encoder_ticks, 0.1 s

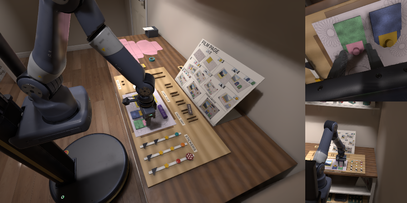R joints 23 42 101 0 37 -24, 428 -155 37, 0 0 -100, -1 100 0, 40. Torso joints 502. Base. Camera 307 -550 594, 25 65 -72, 94 -35 1
2308,2528,3196,2050,2470,1777,40,502,0,0,2048

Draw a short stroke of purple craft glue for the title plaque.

2316,2505,3179,2081,2522,1798,40,502,0,0,2048
